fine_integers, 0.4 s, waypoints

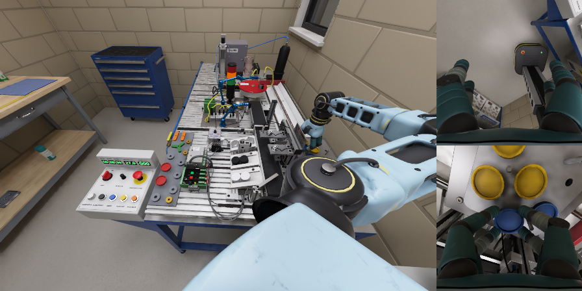R 154 -670 89, 0 0 -100, -95 32 0, 25, tips 19 -21 130, 19 20 130, -19 21 130, -19 -22 130. L 379 300 304, 0 0 -100, 0 -100 0, 112, tips 19 66 131, 19 -66 131, -19 -66 131, -19 66 131. Base. Head -46 46. Camera 108 -59 571, 49 -50 -72, -72 -70 0
15393,-67007,8871,18319,-25497,-22,2512,1867,-2084,13014,1857,2048,13040,-1857,2148,13041,-1857,-2173,13035,37876,29996,30442,-31403,0,31,11170,1859,6611,13104,1857,-6611,13103,-1857,-6610,13103,-1857,6613,13102,0,0,0,-7986,8002

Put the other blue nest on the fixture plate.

15316,-67006,7899,18321,-25497,-22,1054,1836,-1101,12707,1857,434,12438,-1857,524,12478,-1857,-476,12413,37879,29979,30444,-31411,-1,17,11170,1859,6611,13104,1857,-6610,13103,-1857,-6610,13103,-1857,6615,13101,3,-3,0,-7988,7998
